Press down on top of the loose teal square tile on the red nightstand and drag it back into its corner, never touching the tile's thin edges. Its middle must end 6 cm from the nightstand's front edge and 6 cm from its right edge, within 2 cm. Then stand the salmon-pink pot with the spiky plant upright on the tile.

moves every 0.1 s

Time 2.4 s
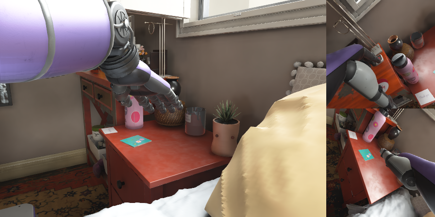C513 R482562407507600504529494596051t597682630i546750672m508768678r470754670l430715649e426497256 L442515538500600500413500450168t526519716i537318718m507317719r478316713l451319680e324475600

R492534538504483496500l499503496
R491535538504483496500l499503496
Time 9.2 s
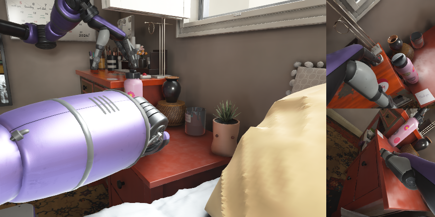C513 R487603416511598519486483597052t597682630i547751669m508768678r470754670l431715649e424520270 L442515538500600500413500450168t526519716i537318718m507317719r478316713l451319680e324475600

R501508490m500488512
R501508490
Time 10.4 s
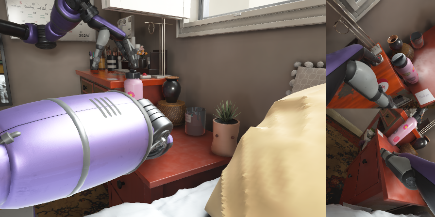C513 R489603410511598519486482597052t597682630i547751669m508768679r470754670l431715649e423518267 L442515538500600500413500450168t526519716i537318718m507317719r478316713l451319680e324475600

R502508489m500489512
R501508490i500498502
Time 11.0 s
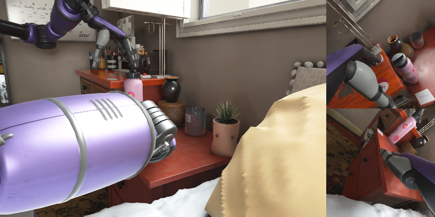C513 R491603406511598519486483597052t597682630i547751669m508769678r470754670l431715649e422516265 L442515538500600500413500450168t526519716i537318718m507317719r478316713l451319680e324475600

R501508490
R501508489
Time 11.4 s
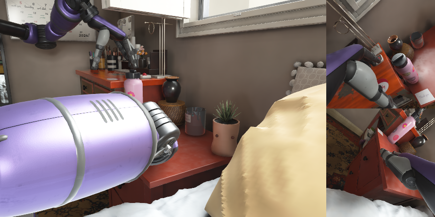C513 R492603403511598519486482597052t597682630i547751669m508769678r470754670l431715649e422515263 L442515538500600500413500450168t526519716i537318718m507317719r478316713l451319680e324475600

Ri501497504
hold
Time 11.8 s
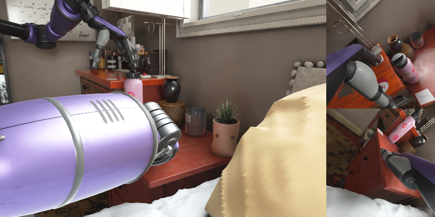C513 R492603402511598519486482597052t597682630i547751669m508769678r470754670l431715649e421514263 L442515538500600500413500450168t526519716i537318718m507317719r478316713l451319680e324475600

R498508496m500488512
R499508494i500497503
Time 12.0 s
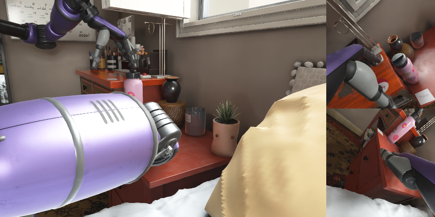C513 R492603402511598519486482597052t597682630i547751669m508768678r470754670l431715649e421514263 L442515538500600500413500450168t526519716i537318718m507317719r478316713l451319680e324475600

R500508491
R501508489
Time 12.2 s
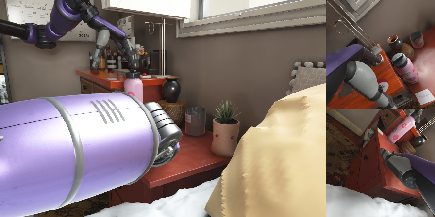C513 R493603401511598519486483597052t597682630i547751669m508768678r470754670l431715649e421514262 L442515538500600500413500450168t526519716i537318718m507317719r478316713l451319680e324475600

R501508488
R500508489
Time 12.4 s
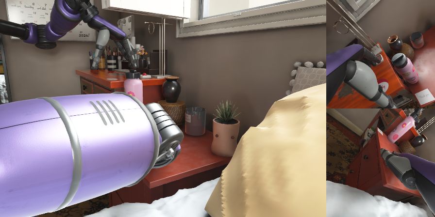C513 R494603399511598519486482597052t597682630i547751669m508768678r470754670l431715649e421514262 L442515538500600500413500450168t526519716i537318718m507317719r478316713l451319680e324475600

R500508489
R500508489
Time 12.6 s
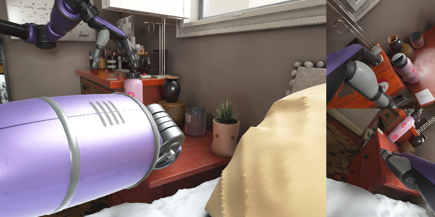C513 R494603398511598519486482597052t597682630i547751669m507768678r470754670l431715649e421513261 L442515538500600500413500450168t526519716i537318718m507317719r478316713l451319680e324475600

R501508489
R501508489
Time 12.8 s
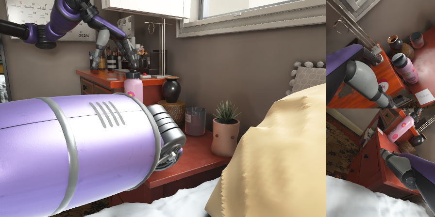C513 R495603397511598519486482597052t597682630i547751669m507768678r470754670l431715649e420513260 L442515538500600500413500450168t526519716i537318718m507317719r478316713l451319680e324475600

R500508489e512500511
R500508489
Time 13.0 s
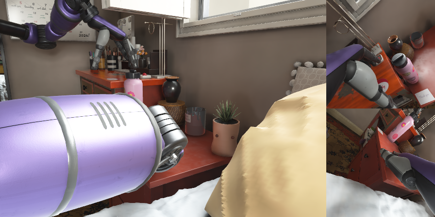C513 R495603395511598519486482597052t597682630i547751669m507768678r470754670l431715649e420511260 L442515538500600500413500450168t526519716i537318718m507317719r478316713l451319680e324476600

R500508489
R499508491
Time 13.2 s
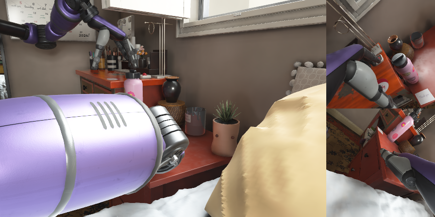C513 R495603394511598519486482597052t597682630i547751669m507768678r470754670l431715649e420510259 L442515538500600500413500450168t526519716i537318718m507317719r478316713l451319680e324476600

Ri501496504
hold
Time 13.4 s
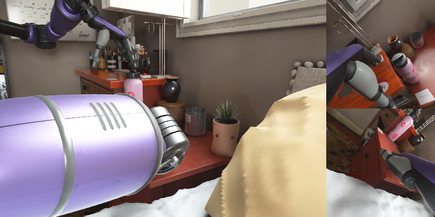C513 R496603394511598519486482597051t597682630i547751669m507768679r470754670l431715649e420510259 L442515538500600500413500450168t526519716i537318718m507317719r478316713l451319680e324476600

hold
R499508494
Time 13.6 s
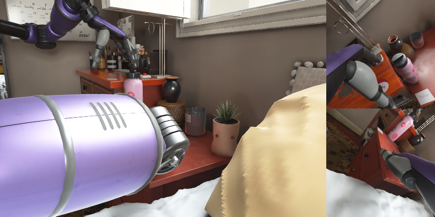C513 R496603394511598519486482597051t597682630i547750669m507768679r470754670l431715649e420510259 L442515538500600500413500450168t526519716i537318718m507317719r478316713l451319680e324476600

R500508491i501497504m501489512
R500508490
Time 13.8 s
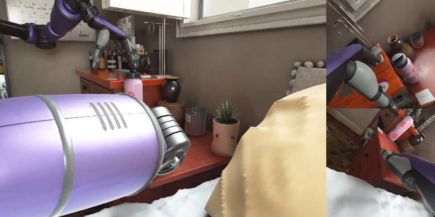C513 R496603392511598519486482597052t597682630i547751669m508768678r470754670l431715649e420510258 L442515538500600500413500450168t526519716i537318718m507317719r478316713l451319680e324476600

R500508489
R499508489
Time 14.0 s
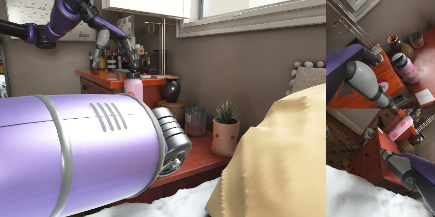C513 R497603391511598519486482597052t597682630i547751669m508769678r470754670l431715649e420510258 L442515538500600500413500450168t526519716i537318718m507317719r478316713l451319680e324476600

R499508489
R499508490
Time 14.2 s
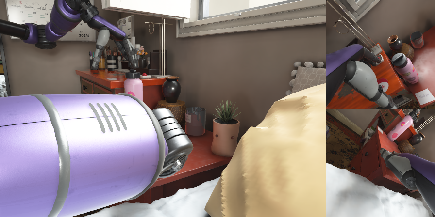C513 R497603390511598519486482597052t597682630i547751669m508769678r470754670l431715649e420509257 L442515538500600500413500450168t526519716i537318718m507317719r478316713l451319680e324476600

R500508489
R500508489
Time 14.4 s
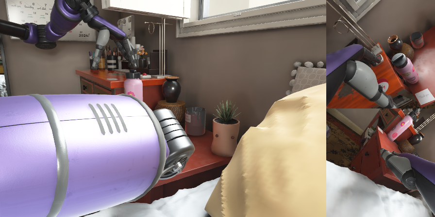C513 R497603388511598519486482597052t597682630i547751669m508769678r470754670l431715649e419508257 L442515538500600500413500450168t526519716i537318718m507317719r478316713l451319680e324476600

R499508490i500496504
R498508493
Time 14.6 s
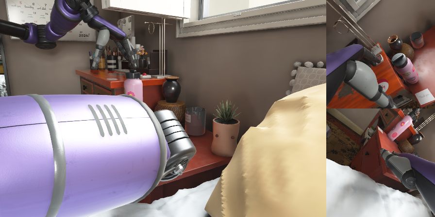C513 R498603387511598519486482597052t597682630i547751669m508769678r470754670l431715649e419508256 L442515538500600500413500450168t526519716i537318718m507317719r478316713l451319680e324476600

hold
Ri500497504
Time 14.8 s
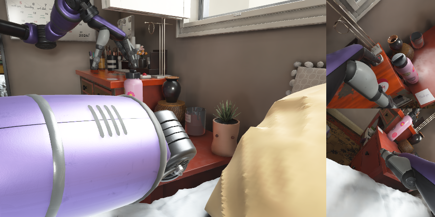C513 R498603387511598519486482597052t597682630i547751669m508768679r470754670l431715649e419508256 L442515538500600500413500450168t526519716i537318718m507317719r478316713l451319680e324476600

hold
R497508496
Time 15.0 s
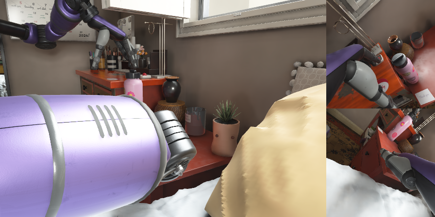C513 R498603387511598519486482597052t597682630i547751670m508768679r470754670l431715649e419508256 L442515538500600500413500450168t526519716i537318718m507317719r478316713l451319680e324476600

R498508494
R499508491
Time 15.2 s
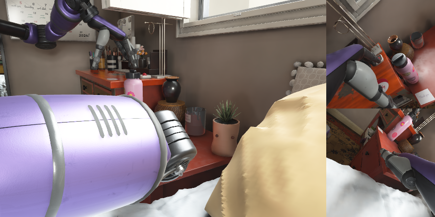C513 R498603386511598519486482597052t597682630i547751669m508769678r470754670l431715649e419508256 L442515538500600500413500450168t526519716i537318718m507317719r478316713l451319680e324476600

R499508489
R499508489
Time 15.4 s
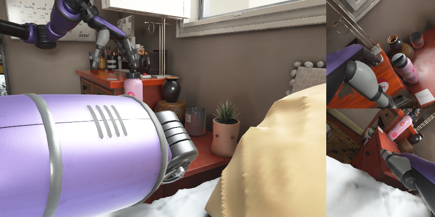C513 R498603385511598519486482597052t597682630i547751669m507769678r470754670l431715649e419507255 L442515538500600500413500450168t526519716i537318718m507317719r478316713l451319680e324476600

R499508489
R499508490
